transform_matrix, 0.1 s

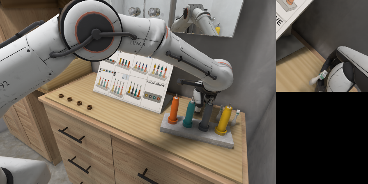R 575 -616 19, 10 -3 -99, 97 -21 11, 5, tips 24 46 155, 26 82 157, 9 63 97, -14 58 87, -31 57 78. Camera -77 -392 455, 87 9 -49, 11 -99 2
matrix: 0.214 0.971 0.103 0.575 0.977 -0.212 -0.026 -0.616 -0.003 0.106 -0.994 0.019; gripper: 0.005; thumb: 0.024 0.046 0.155; index: 0.026 0.082 0.157; middle: 0.009 0.063 0.097; ring: -0.014 0.058 0.087; little: -0.031 0.057 0.078

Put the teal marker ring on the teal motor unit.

matrix: 0.214 0.971 0.104 0.576 0.977 -0.212 -0.027 -0.616 -0.004 0.107 -0.994 0.051; gripper: 0.001; thumb: 0.025 0.048 0.154; index: 0.026 0.081 0.155; middle: 0.009 0.062 0.098; ring: -0.014 0.058 0.086; little: -0.030 0.057 0.078
